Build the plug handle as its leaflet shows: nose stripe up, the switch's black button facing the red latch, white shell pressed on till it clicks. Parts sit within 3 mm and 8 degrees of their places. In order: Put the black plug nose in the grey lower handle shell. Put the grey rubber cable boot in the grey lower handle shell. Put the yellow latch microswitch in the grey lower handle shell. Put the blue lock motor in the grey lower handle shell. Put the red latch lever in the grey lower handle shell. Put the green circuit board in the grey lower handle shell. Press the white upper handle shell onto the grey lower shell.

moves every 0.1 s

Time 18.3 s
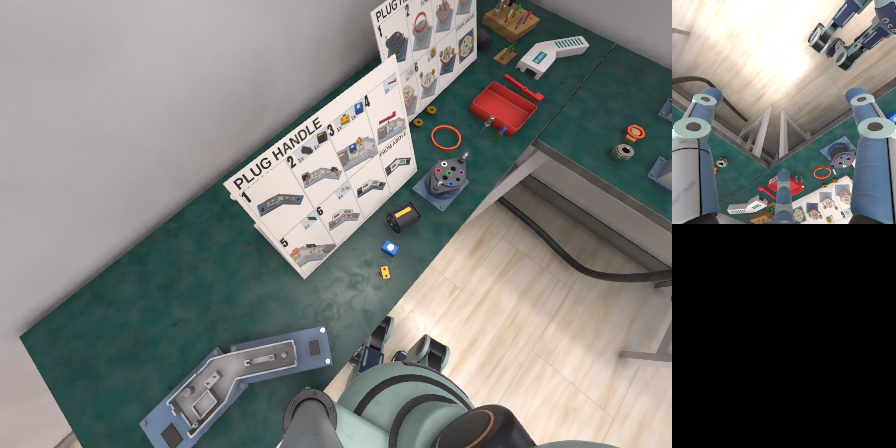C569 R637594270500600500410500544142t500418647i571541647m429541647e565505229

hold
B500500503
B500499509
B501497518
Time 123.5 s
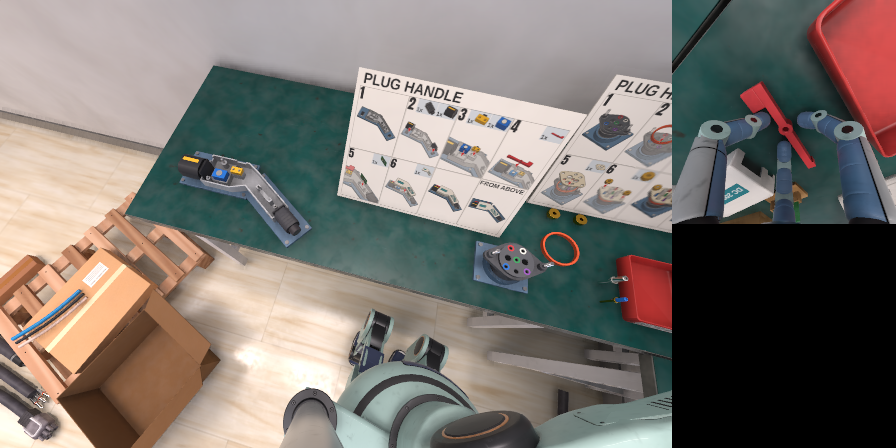C569 R714657257500600500487500599037t500473646i523513647m477513647e634568237

hold
Rt500506500i495497500m505497500
Rt500504498i494496497m506496497
Rt500505497i492495495m507496496
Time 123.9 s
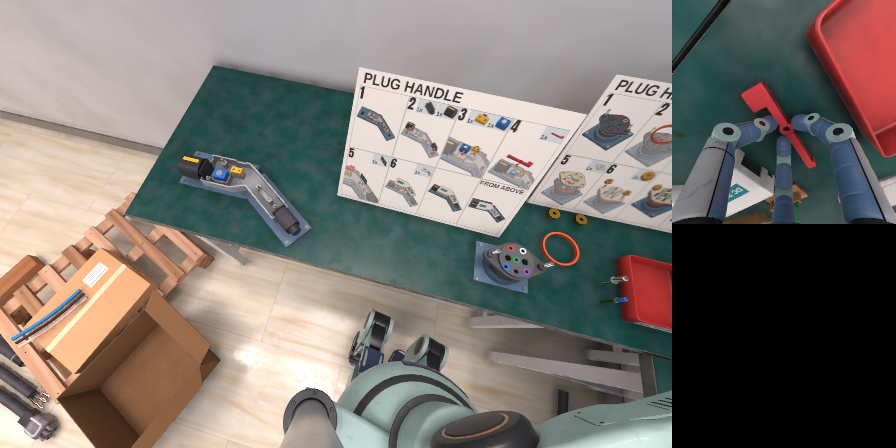C569 R714657257500600500487500599019t500483646i516509647m485508647e634568237

hold
Ri492495496m506499498
Ri492495496
hold
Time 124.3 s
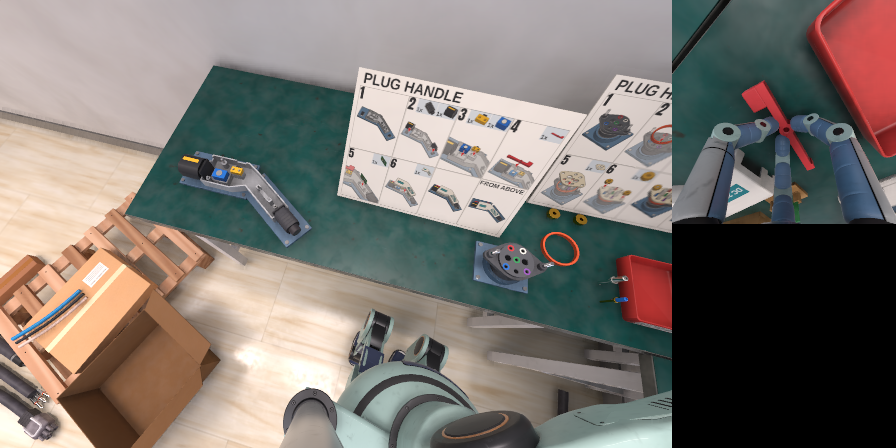C569 R714657257500600500487500599015t500485645i515509646m487506645e634568237

Rt500504499i491494496m506501498
hold
R500497500m507501498
R500490500t500504498i491494496
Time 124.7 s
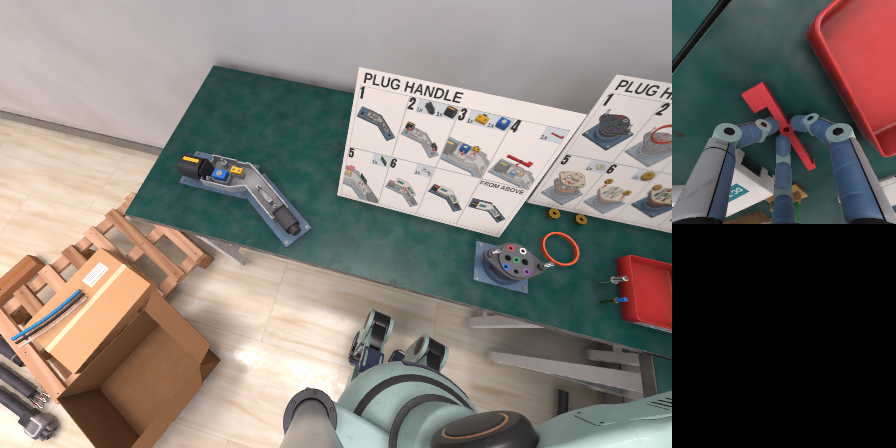C569 R714657257500600500487500599015t500485646i515509647m487506645e634568237

R500480500m506501498
R500469499
R500464499
R501463501
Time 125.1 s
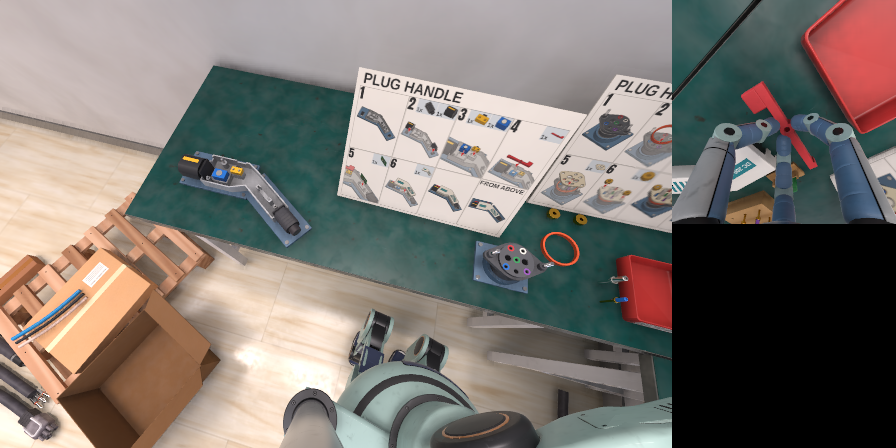C569 R714645257500600500487500599015t500486645i516509647m488507645e632562236

R500469502
R500478500
R500488499
R500495500t500503499i490493495m505501499
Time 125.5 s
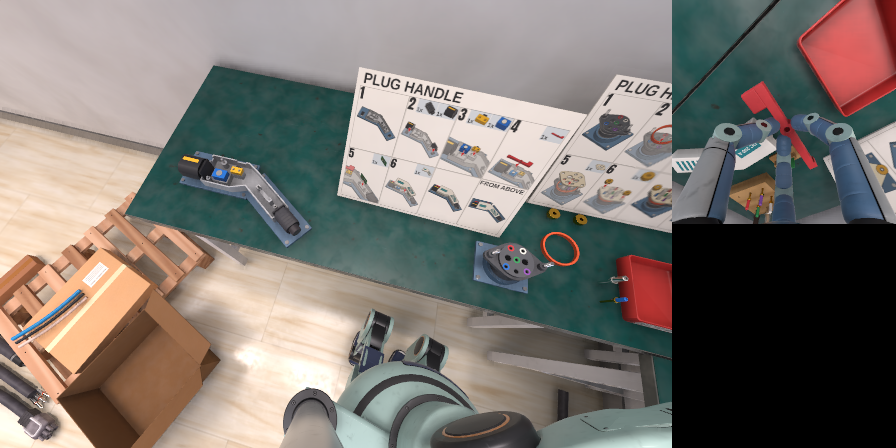C569 R714635257500600500487500599015t500486645i516509647m488507645e631559236

hold
hold
hold
B499502500
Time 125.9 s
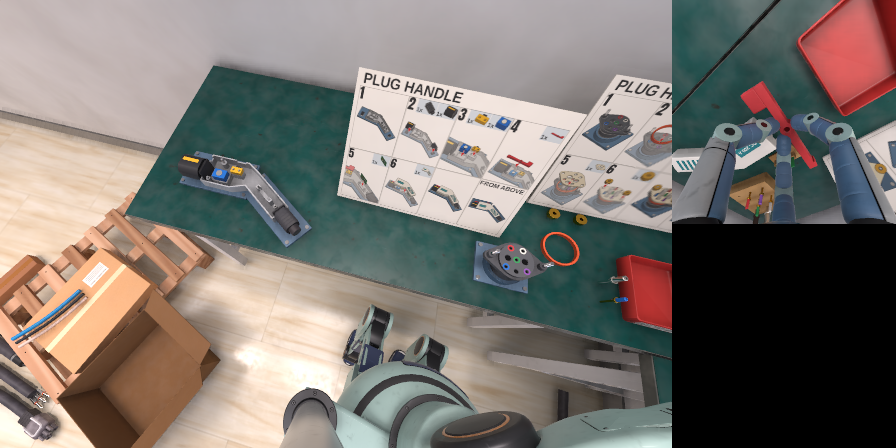C569 R714635257500600500487500599015t500486645i516508647m488507646e631559236

B498508500
B496517500
B494524500
B493528500
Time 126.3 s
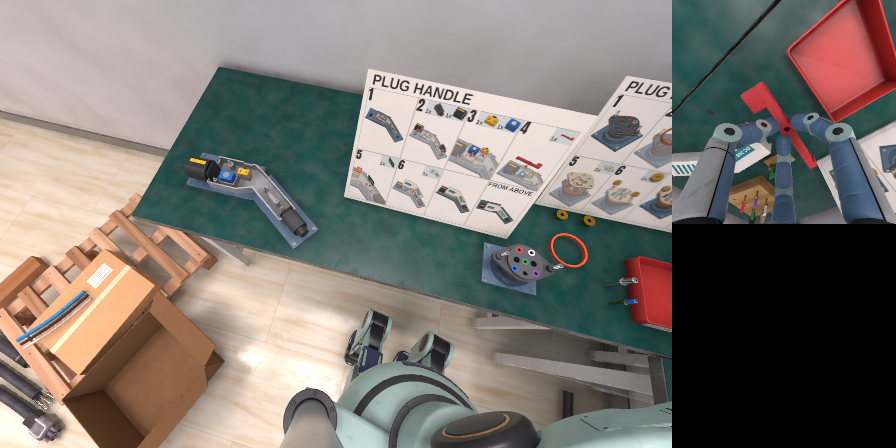C569 R714635257500600500487500599015t500486645i516508647m488507646e630560236

B493529500
B493526500
R500500500 B495521500
B497514500
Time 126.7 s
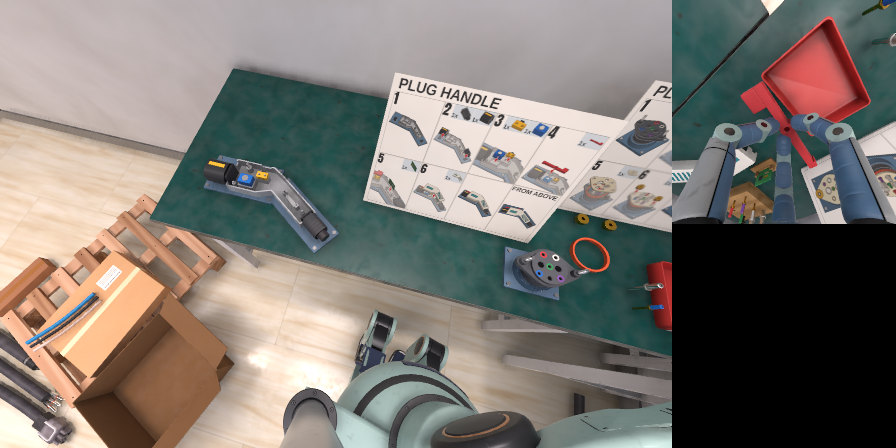C569 R714634257500600500487500599015t500486645i516508647m488507646e631559236

hold
hold
Rt501502499i489493494m505502498
hold
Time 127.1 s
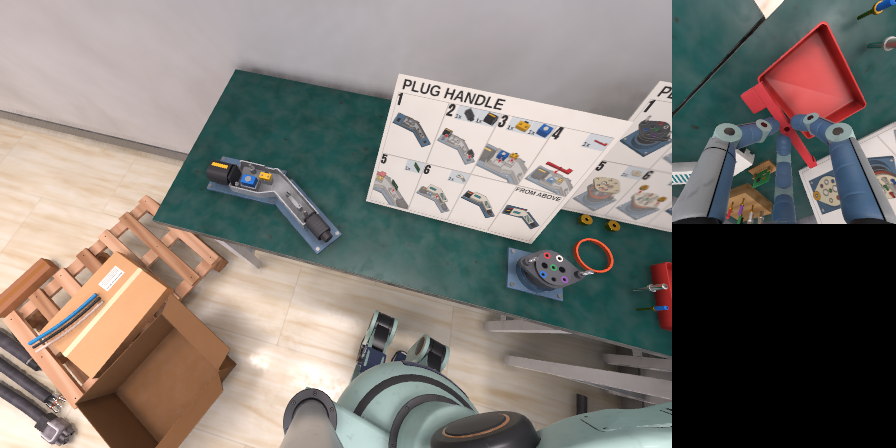C569 R714635257500600500487500599015t500486645i516508647m488507646e630559236

Rt500504498i490495495m506497496
hold
hold
R497492501500497500500
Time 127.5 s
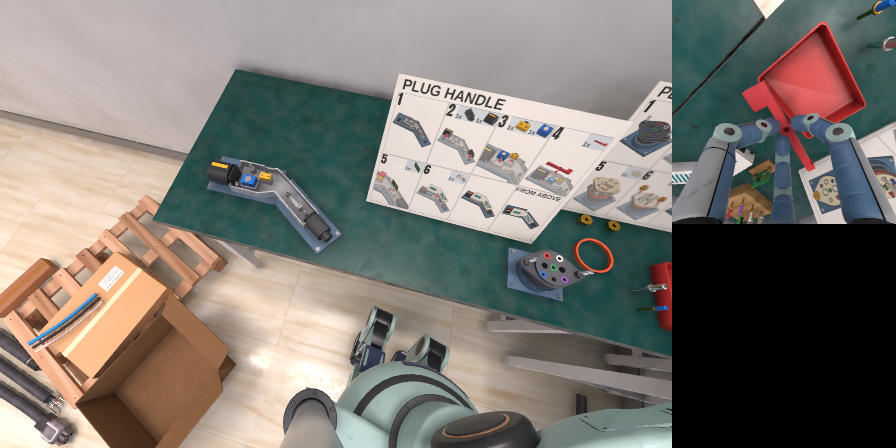C569 R714635257500600500487500599014t500486645i515509647m488505644e631559236

R492484503500494500500t500503499m506500499
R477481507500492500500
R463484511500491500500
R451488515500490500500
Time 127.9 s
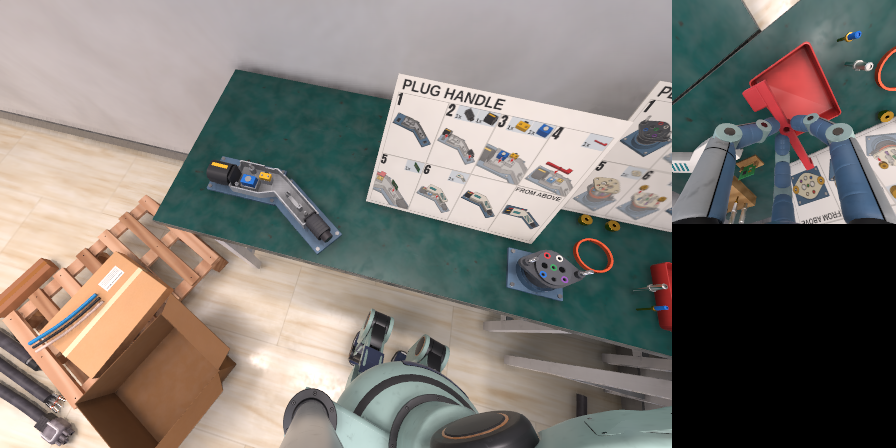C569 R705628260500600500476500597014t500486645i515509647m488504645e623546238

R445494517500491500500i491494495m506501497
R442498520499491501500
R439500522499490501500m506502497
R437500524500489501500i491494496m506502498
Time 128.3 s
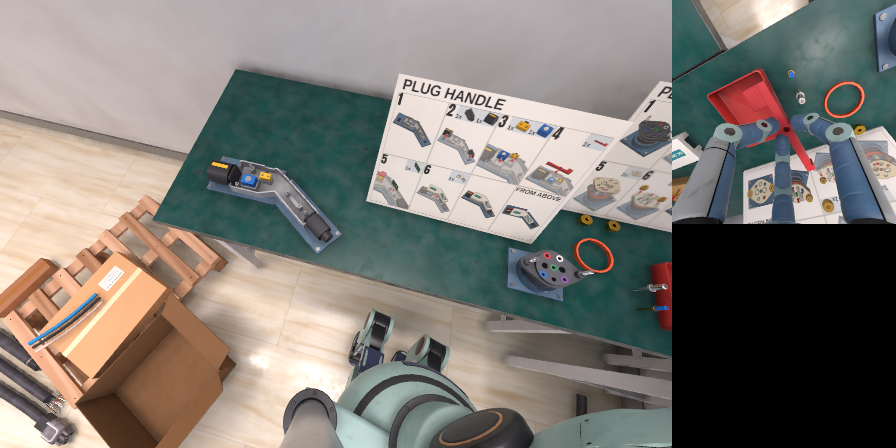C569 R683627267500600500464500593013t500486645i516508647m488505645e605528241

R437500523500489501500
R438501522500489501500
R440501521500490501500i490494495
R439500521500490501500
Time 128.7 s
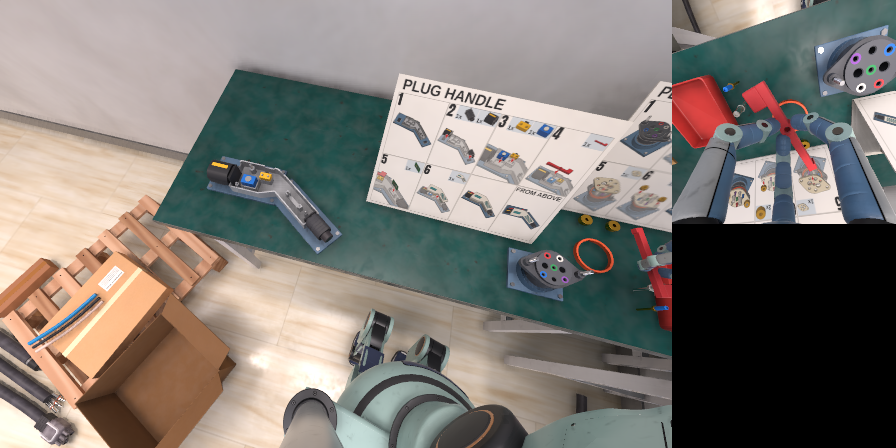C569 R652627278501600500448500585013t500487645i516508647m489505645e588517242

R440499520500489501500
R441500519500489501500m506502498
R440501519500490501500
R439500520500490501500
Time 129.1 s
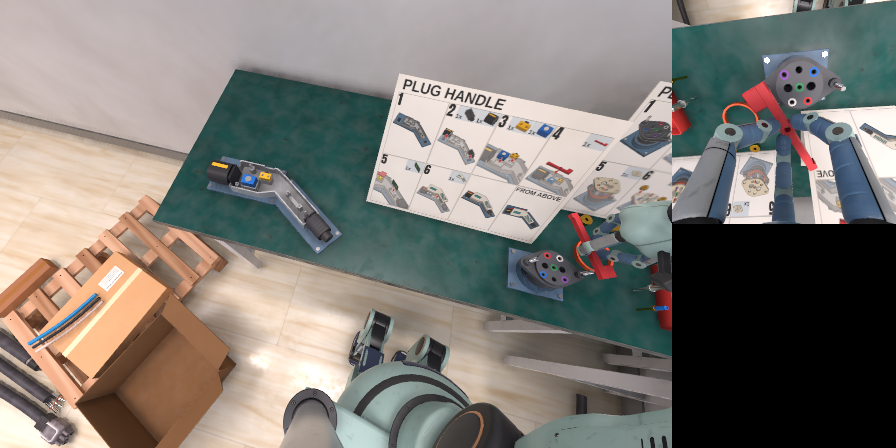C569 R626627286501600500435501576013t500487645i516508647m489506645e574511240

R438500520500489501500i490495495
R438500520500489501500
R440499521500490501500
R441498521500490501500
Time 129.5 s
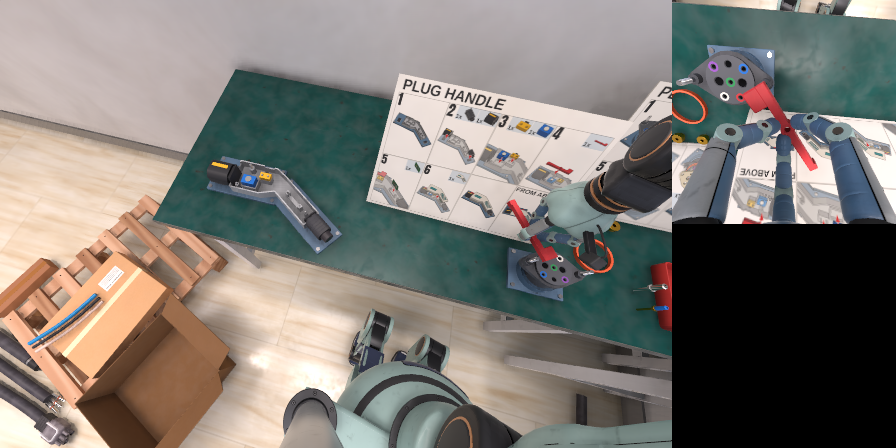C569 R602627294501600500424501565013t500487645i516508647m489506645e565508238

R439498521500489501500i489495495
R441498523500489501500m505502499
R443498524500490502500
R441498525500490502500
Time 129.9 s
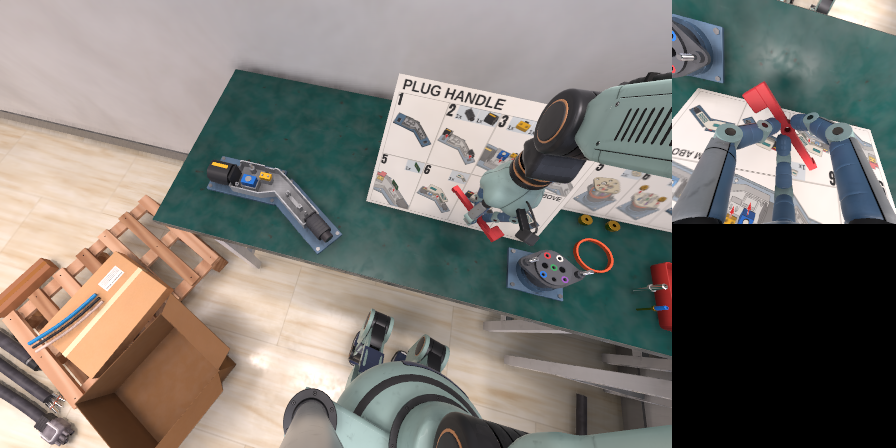C569 R573626304501600499414502551013t500487645i516508647m489506645e560508239

R439499524500489501500m506501498
R437499524500489501500
R438498524500490501500
R438498524500490501500
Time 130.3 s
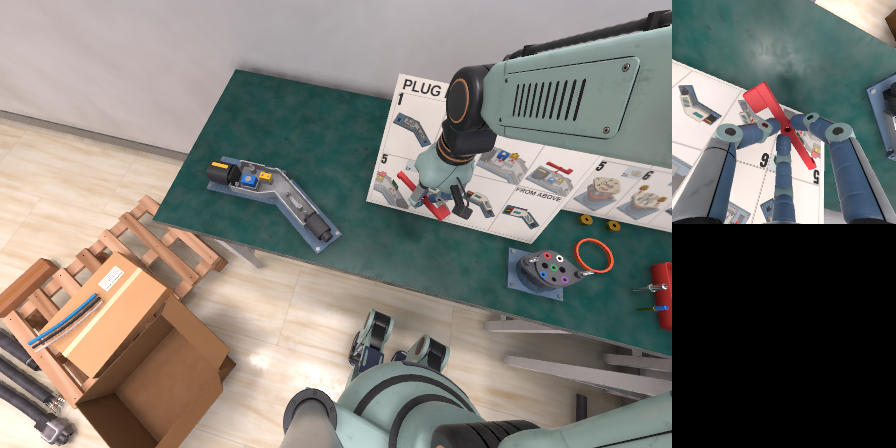C569 R546625314502600499407502536013t500487645i516508647m489506645e554510246

R438499524500490501500t500501499m506502498
R438502523500489502500
R438504523500489502500i489495495
R440502523500490501500
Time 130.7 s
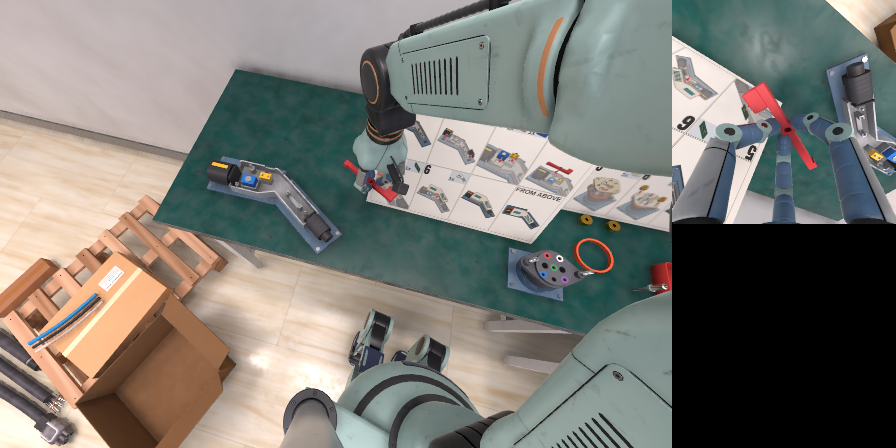C569 R520626323501600499402501521013t500487645i516508647m489506645e545515256

R440500523500490501500
R440501522500489501500
R439502522500489501500
R439501521500490501500
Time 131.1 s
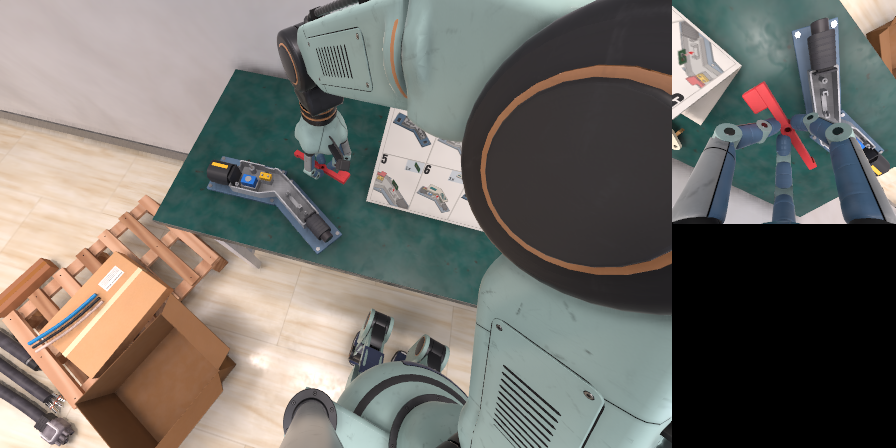C569 R493626333501600498400502505013t500487645i516508647m489506645e532524267

R439501521500490501500
R439502521501489501500
R440504521501489501500
R442508519501489501500
